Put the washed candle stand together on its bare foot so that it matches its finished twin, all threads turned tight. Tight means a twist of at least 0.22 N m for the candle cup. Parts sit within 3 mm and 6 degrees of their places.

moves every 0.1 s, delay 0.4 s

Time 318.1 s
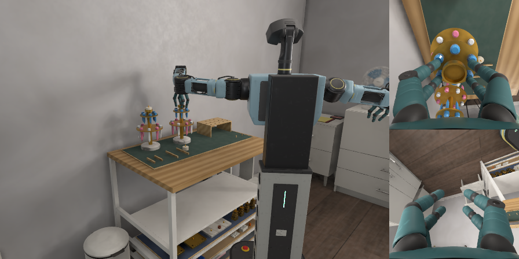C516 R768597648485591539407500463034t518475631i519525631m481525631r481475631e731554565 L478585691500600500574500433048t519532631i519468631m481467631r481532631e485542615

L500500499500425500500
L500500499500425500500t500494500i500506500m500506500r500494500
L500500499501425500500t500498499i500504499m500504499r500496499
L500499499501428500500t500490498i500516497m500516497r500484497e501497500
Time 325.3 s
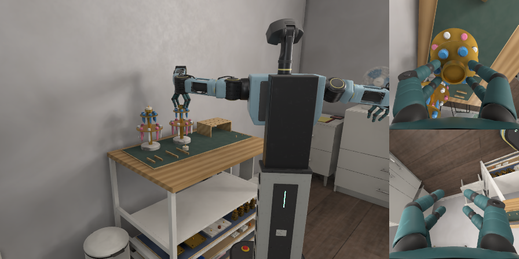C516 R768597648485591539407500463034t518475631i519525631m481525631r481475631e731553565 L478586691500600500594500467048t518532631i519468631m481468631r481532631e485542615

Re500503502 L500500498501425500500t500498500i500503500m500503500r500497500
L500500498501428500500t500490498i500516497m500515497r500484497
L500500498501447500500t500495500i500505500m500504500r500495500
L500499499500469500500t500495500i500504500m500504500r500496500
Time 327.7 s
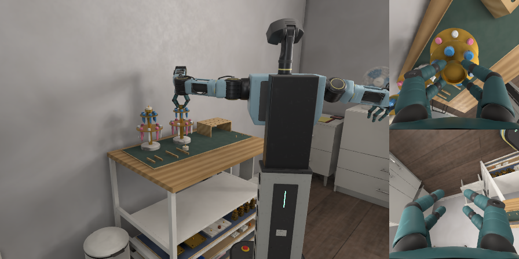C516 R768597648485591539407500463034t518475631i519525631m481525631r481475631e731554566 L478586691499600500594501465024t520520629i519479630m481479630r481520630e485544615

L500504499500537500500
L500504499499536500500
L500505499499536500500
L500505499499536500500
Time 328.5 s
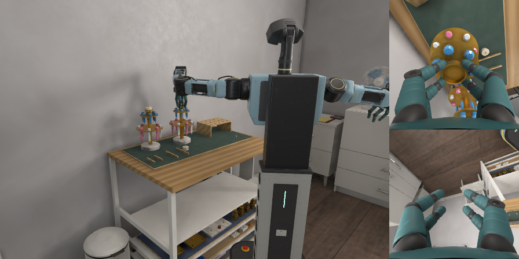C516 R768597648485591539407500463034t518475631i519525631m481525631r481475631e731554566 L478586691499600500523501403024t520519629i519479630m481479630r481520630e485544615

L500505499499536500500i502532484m502532484r502468484
L500505499500536500500i502532484m502532484r502468484
L500504499500535500500i502532484m502532484r502468484
L500504499500535500500i502532484m502532484r502468484
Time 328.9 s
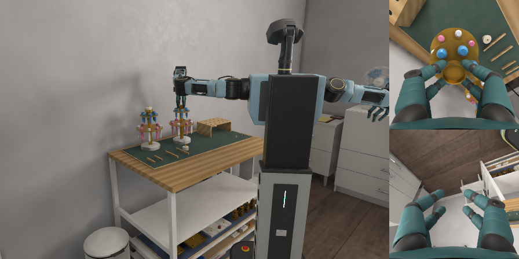C516 R768597648485591539407500463034t518475631i519525631m481525631r481475631e731554565 L478586691499600500485500401024t520520629i519479630m481479630r481520630e485545616

L499504499499535500500i502532484m502532484r502468484
L499505499499536500500i502532484m502532484r502468484
L500505499499536500500i502532485m502532484r502468484
L500504499499536500500i502532485m502532484r502468484
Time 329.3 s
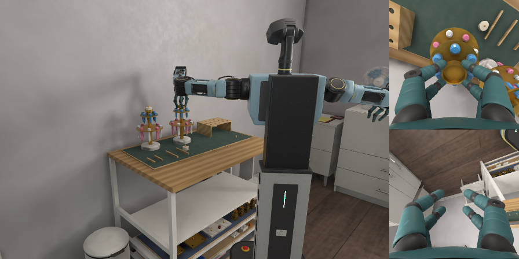C516 R768597648485591539407500463034t518475631i519525631m481525631r481475631e731554565 L478586691500600501445500416024t520520629i519480630m481479630r481520630e485545615

L500504499499536500500i502532485m502532484r502468484
L499504499500536500500i502531484m502532484r502468483
L499505499500536500500i502532484m502531484r502468483
L499504499500536500500i502532485m502531484r502468484
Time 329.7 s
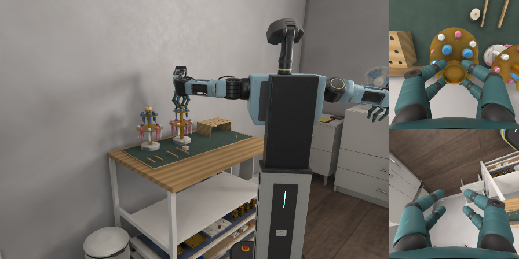C516 R768597648485591539407500463034t518475631i519525631m481525631r481475631e731554565 L478586691500600500418500443024t520520629i519480630m481479630r481520630e485545616

L499504499499536500500i502532485m502532484r502468484
L499505499499536500500i502532485m502532484r502468484
L499505499500536500500t498483494i502532484m502532484r502468484
L499505499500536501500i502532484m502531484r502468484
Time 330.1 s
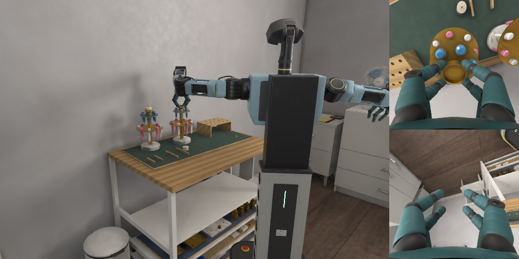C516 R768597648485591539407500463034t518475631i519525631m481525631r481475631e731554565 L478586691500600500404500473024t520520629i519480630m481479630r481520630e485545616

L499505499500536501500i502532484m502531483r502468483
L499505499499536501500i503532484m503531484r503468483
L499505499499535500500i503532484m503531484r503468483
L499504499500529500500i503531484m503531484r503468483
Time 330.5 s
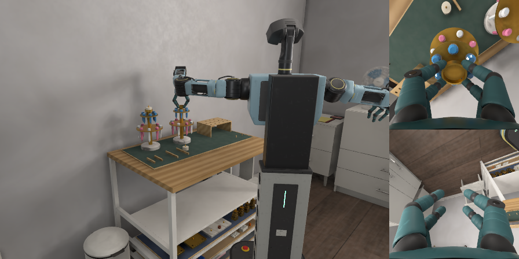C516 R768597648485591539407500463034t518475631i519525631m481525631r481475631e731554565 L478586691500600500401500510024t520520629i519480630m481480630r481521630e485545616

L499504499500523500500i503531484m503531484r503467483
L499505499500517500500i503532484m503531484r503467483
L499505499500515500500i503531484m503531484r503467483
L499505499500514500500i503531484m503531484r503467483
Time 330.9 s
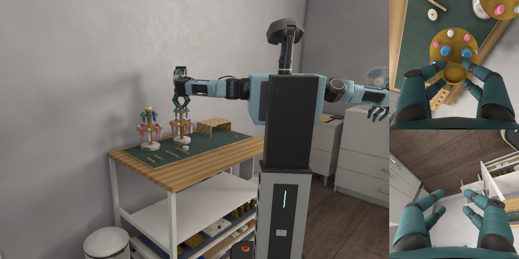C516 R768597648485591539407500463034t518475631i519525631m481525631r481475631e731554565 L478586691499600500411500545024t520520630i519480630m481480629r481521630e485546616

L498500499500497500500i503531484m503531484r503467483
Li503531484m503531484r503467483
Li503531484m503531484r503467483
L499501499i503531484m503531484r503468483
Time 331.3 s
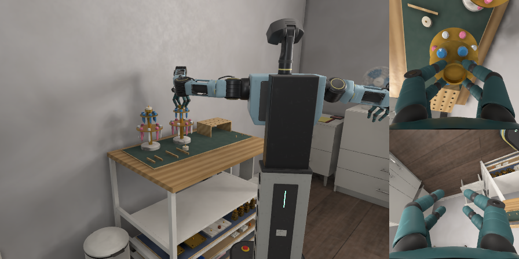C516 R768597648485591539407500463034t518475631i519525631m481525631r481475631e731554566 L478586691499600500420499561024t520520630i519480629m481480629r481521630e485546616

Li503531484m503531484r503468483
L499500499t499489496i502520492m502520492r502479491
L499498499t500498499i500503499m500503499r500496499
L499497499t500502500i500498500m500498500r500502500
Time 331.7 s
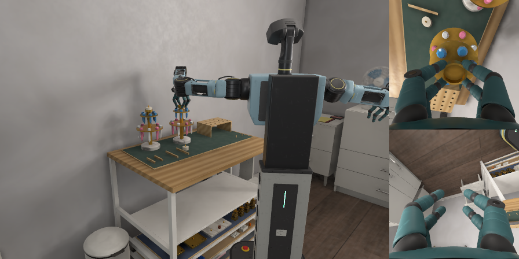C516 R768597648485591539407500463034t518475631i519525631m481525631r481475631e731554565 L478586691499600500418499557024t519520630i519480629m481480629r481521630e485546616

Lt500503500i500496500m500497500r500503500
Lt500508500i500493500m500493500r500508500
Lt499510501i500491501m500491501r500510501
Li500491501m500491501
Lt499504501i500495501m500495501r500504501
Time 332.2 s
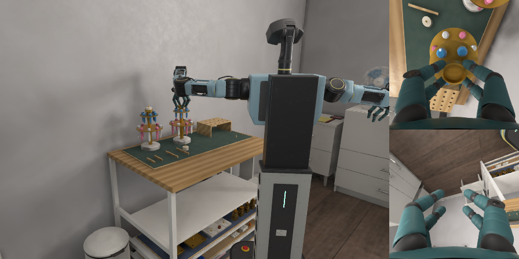C516 R768596649485591539407500463034t518475631i519525631m481525631r481475631e731554565 L478586691499600500418499557030t520523630i519477630m481476630r481523630e485546616

hold
hold
hold
Lm500501500
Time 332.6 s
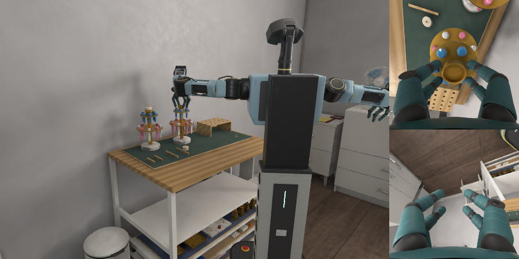C516 R768596648485591539407500463034t518475631i519525631m481525631r481475631e731554565 L478586691499600500418499557049t519532631i519467631m481468631r481532631e485545616

L499500499
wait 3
L500493499
L499486497t500503500i500497500m500497500r500503500
L495481489502498501500
L489481478503496502500
L483492458502492503500i500499500
L480508441499489504500
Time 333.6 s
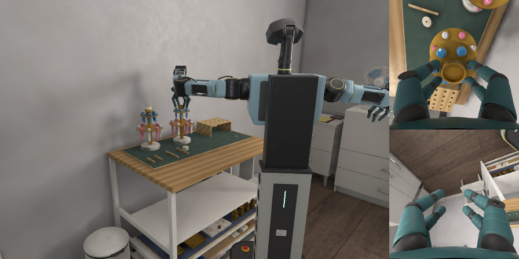C516 R768596648485591539407500463034t518475631i519525631m481525631r481475631e731554565 L477584691499600500418499557049t519533631i519467631m481468631r481532631e485545616

L486530434493487505500
L495548435488487504500
L506564444486488503500
L514573453487490501500
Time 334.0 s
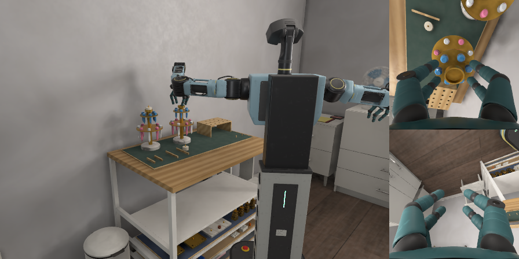C516 R768597648485591539407500463034t518475631i519525631m481525631r481475631e731554565 L473581681496600502414495551054t519535631i519465631m481465631r481535631e481544605

L520579460488492501500
L523580463490493500500
L525578467491495500500
L524573471493496500500
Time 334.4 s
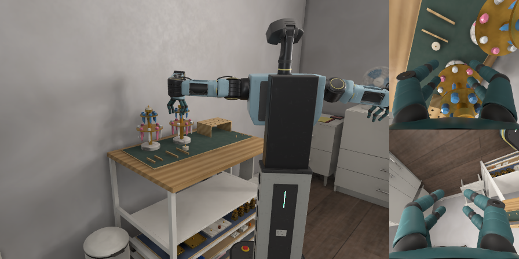C516 R768596648485591539407500463034t518475631i519525631m481525631r481475631e731554566 L474601661492599488408497539054t519535631i519465631m481465631r481535631e478543592

L521559478495497501500
L516543484497498500500
L509524490498499500500
hold
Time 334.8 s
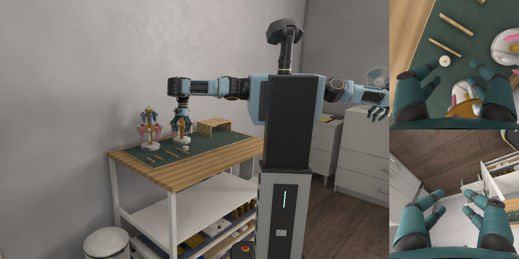C516 R768596648485591539407500463034t518475631i519525631m481525631r481475631e731554566 L480622652492597479406500534054t519535631i519465631m481465631r481535631e478544592

hold
L500501499
hold
hold
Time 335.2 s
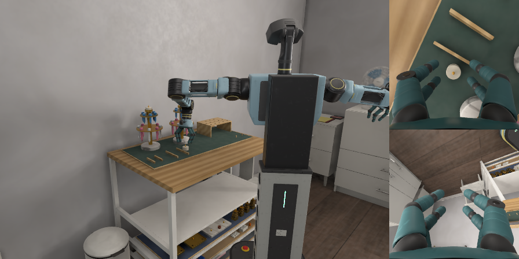C516 R768596648485591539407500463034t518475631i519525631m481525631r481475631e731554566 L484633649492597476406500533054t519535631i519465631m481465631r481535631e478546594

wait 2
L499504498
L499509498
L498516497500499501500
L498520497
L499519497
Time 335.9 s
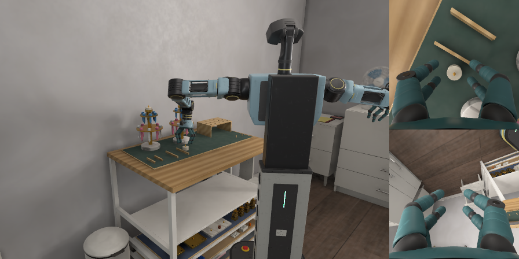C516 R768596648485591539407500463034t518475631i519525631m481525631r481475631e731554566 L485634648492597476406500533054t519535631i519465631m481465631r481535631e478546594

L499516497
L499510497
hold
hold
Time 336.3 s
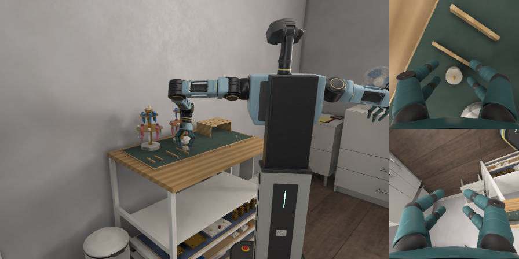C516 R768596648485591539407500463034t518475631i519525631m481525631r481475631e731554566 L484640648491596475405500532054t519535631i519465631m481465631r481535631e479548596

Lt500494500i500506500m500506500r500494500
Lt500498500i500504500m500504500r500496500
Lt500490498i500516497m500516497r500484497
Lt500495500i500505500m500505500r500495500
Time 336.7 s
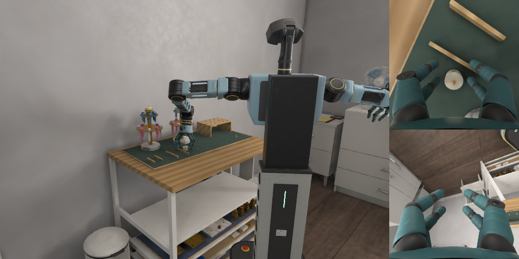C516 R768596648485591539407500463034t518475631i519525631m481525631r481475631e731554565 L484642647491596475405500532054t519535631i519465631m481465631r481535631e479548597

Li500504500m500504500r500495500
Lt500497501i500501501m500498501r500502501
Lt500496499i500507499m500508499r500492498
Lt500487496i500520494m500521494r500479493
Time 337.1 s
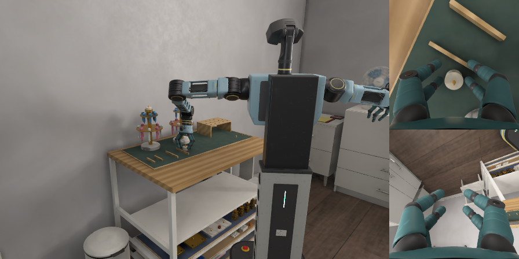C516 R768596648485591539407500463034t518475631i519525631m481525631r481475631e731554565 L484642647491597475405500532036t519527630i519475630m481474630r481525630e479548597

Lt500481493i500530487m500532487r500468486
Lt500487495i500521491m500527489r500473489
Lt500508504i500486505m500501501r500500501
hold
hold
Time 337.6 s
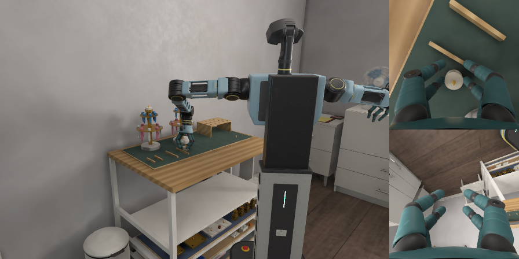C516 R768596648485591539407500463034t518475631i519525631m481525631r481475631e731554566 L484642647491597475405500532009t519515628i519490626m481476631r481524630e479548597

hold
L500492500500499500500m500503499r500497500
L500482500501496500500
L502464504501484500500m500504499r500496500
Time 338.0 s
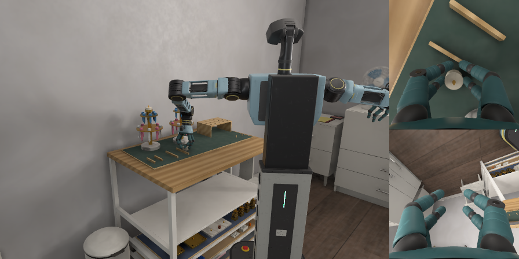C516 R768596648485591539407500463034t518475631i519525631m481525631r481475631e731554565 L484641647491597475405500532022t519521631i519483630m481474632r481526631e479548597

L503448507501471500500m500504499
L505438512501459500500r500495499
L506433515501452500500m500505499
L505432519501448499500r500495499
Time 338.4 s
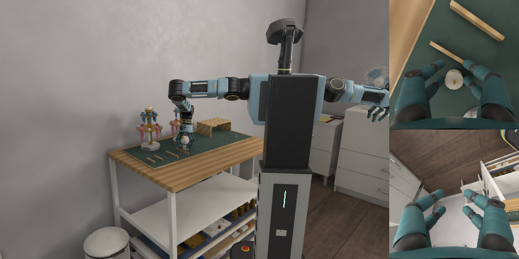C516 R768596648485591539407500463034t518475631i519525631m481525631r481475631e731554566 L484639648492597476405499530030t519523631i519477631m481475632r481526632e478547595

L504432522501447498500r500494499
L503432524502446497500
L502432526503446496500m500506498r500494498
L501434527503446496500r500494498
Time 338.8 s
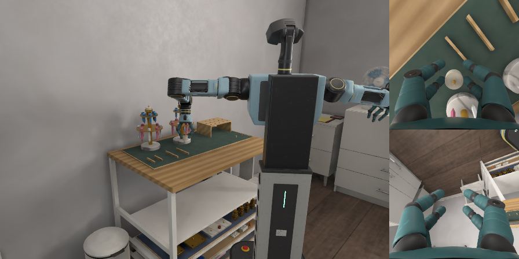C516 R768597648485591539407500463034t518475631i519525631m481525631r481475631e731554566 L486620651501597476401499489030t519523631i519477631m481475632r481525632e478543592

L500436529503446495500
L498442532503446495500m500507498r500493498
L495447536503446495500
L492457541501446496500
